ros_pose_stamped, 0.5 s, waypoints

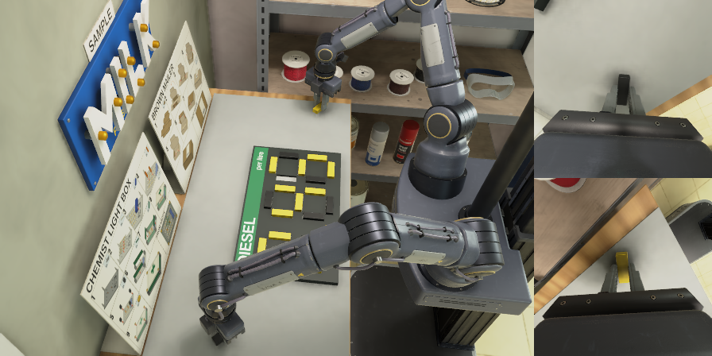R 408 -421 912, 0 0 -100, -82 57 0, 19. L 594 384 913, 0 0 -100, -71 71 0, 19. Base. Camera 452 813 2008, 7 -63 -77, -99 -11 1
right_pose: {position: {x: 0.4079, y: -0.4207, z: 0.9122}, orientation: {x: 0.465, y: -0.886, z: -0.001, w: 0.001}}
right_gripper: {position: 0.0189}
left_pose: {position: {x: 0.5943, y: 0.3844, z: 0.9126}, orientation: {x: 0.382, y: -0.924, z: 0.002, w: 0.002}}
left_gripper: {position: 0.0189}
base: {forward: 0.0000, left: 0.0000, turn_left: 0.000}

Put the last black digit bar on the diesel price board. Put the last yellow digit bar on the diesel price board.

right_pose: {position: {x: 0.4272, y: -0.3512, z: 0.9562}, orientation: {x: 0.351, y: -0.937, z: 0.000, w: 0.001}}
right_gripper: {position: 0.0099}
left_pose: {position: {x: 0.5528, y: 0.3243, z: 0.9563}, orientation: {x: 0.284, y: -0.959, z: 0.002, w: -0.001}}
left_gripper: {position: 0.0099}
